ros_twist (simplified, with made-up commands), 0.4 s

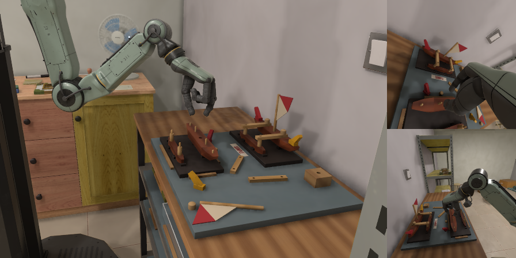R 532 -149 980, -1 -16 -99, 90 -42 6, 13, tips 20 34 149, 21 79 150, 8 52 90, -13 48 80. Camera 337 -1093 1293, 17 92 -36, 98 -17 3

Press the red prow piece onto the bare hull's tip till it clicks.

twist: {linear: {x: 0.095, y: 0.068, z: -0.092}, angular: {x: -0.35, y: 0.16, z: -0.51}}
gripper: {position: 0.013}
thumb: {thumb_x: 0.000, thumb_y: 0.000, thumb_z: 0.000}
index: {index_x: 0.000, index_y: 0.000, index_z: 0.000}
middle: {middle_x: 0.000, middle_y: 0.000, middle_z: 0.000}
ring: {ring_x: 0.000, ring_y: 0.000, ring_z: 0.000}
